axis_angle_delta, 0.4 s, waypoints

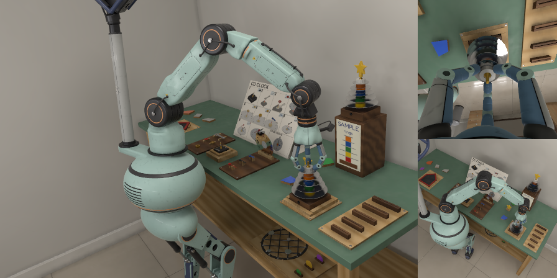R 108 -556 141, -1 0 -100, -83 -55 1, 32, tips 0 -24 145, 19 10 145, -23 14 147. Base. Camera -850 -1127 742, 62 68 -39, 68 -71 -15

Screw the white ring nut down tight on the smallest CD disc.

position: 1.5 1.0 2.6; rotation: -0.27 0.02 -0.96 4.2; gripper: 3.3; thumb: 0.0 0.0 0.0; index: 0.3 0.2 0.1; middle: 0.0 -0.1 0.0
base: 0.0 0.0 0.0
